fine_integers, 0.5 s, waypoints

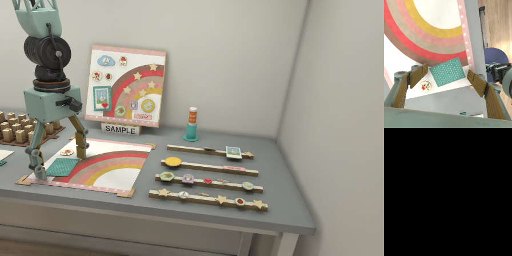R 470 -277 18, 0 0 -100, -92 39 0, 132. Camera -198 -687 464, 92 3 -39, 6 -99 8
47018,-27662,1796,-17375,26148,4,13202

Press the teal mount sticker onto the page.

47062,-27687,3027,-17367,26123,-2,9398
